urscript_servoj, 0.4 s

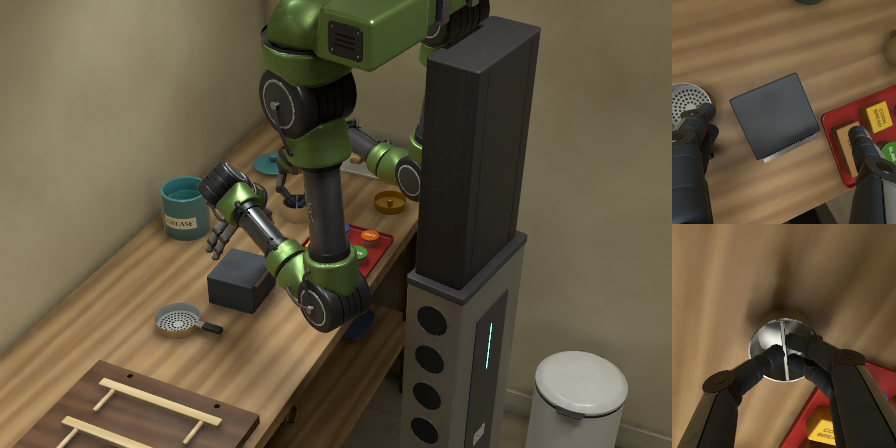R joints 15 -1 95 32 -70 124, 504 -275 48, 0 -1 -100, -80 -60 0, 0, tips 0 -8 145, 12 9 146, -12 9 146. L joints -14 -16 124 45 -88 89, 400 47 162, 33 -18 -93, -26 -96 9, 126, tips 0 75 145, 12 -74 147, -12 -74 147. Torso joints 778. Base. Camera -780 1343 1355, 49 -68 -56, -81 -58 0
servoj([0.2545, -0.0117, 1.6568, 0.5584, -1.2177, 2.1643]) # right
rq_move(255) # right
set_thumb([0.000, -0.008, 0.145]) # right
set_index([0.012, 0.009, 0.146]) # right
set_middle([-0.012, 0.009, 0.146]) # right
servoj([-0.2452, -0.2737, 2.1726, 0.7899, -1.5307, 1.5492]) # left
rq_move(0) # left
set_thumb([0.000, 0.075, 0.145]) # left
set_index([0.012, -0.074, 0.147]) # left
set_middle([-0.012, -0.074, 0.147]) # left
set_torso([0.778])
set_base([0.000, 0.000, 0.0000])

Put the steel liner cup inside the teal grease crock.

servoj([0.2520, -0.0115, 1.7247, 0.5456, -1.2745, 2.2043]) # right
set_thumb([0.000, 0.001, 0.141]) # right
set_index([0.012, 0.002, 0.143]) # right
set_middle([-0.012, 0.002, 0.143]) # right
